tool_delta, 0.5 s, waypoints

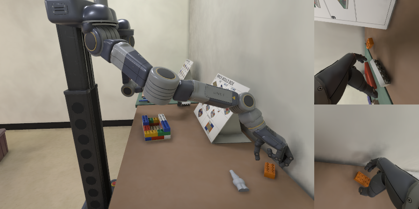R 394 417 563, 0 100 0, 87 0 -49, 58, tips 15 10 124, 24 83 125, 7 84 125, -10 40 66, -22 39 59. L 192 404 1305, -11 57 81, -99 0 -13, 96, tips 15 13 123, 24 -105 124, 6 -106 125, -10 -40 66, -21 -39 59. Base. Camera 465, -1 32 95, 100 3 0

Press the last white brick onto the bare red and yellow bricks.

R500500500500500500499t500500500i500500500m500500500r500500500l501500499 L529502522500500500500t500500500i500500500m500500500r500500500l500500500
